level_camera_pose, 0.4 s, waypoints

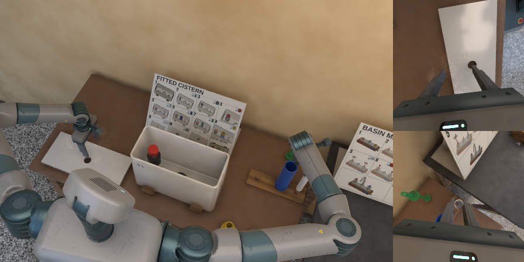R 506 1421 688, 39 92 3, 9 0 -100, 25. L -404 1575 871, 0 100 0, -36 0 -93, 85. Base. Camera 1643, 3 85 52, 100 -4 0
R626855422539592503509500400025 L399894468500600500464500407085 B500500500

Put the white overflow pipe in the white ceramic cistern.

R626815423532592521555500417012
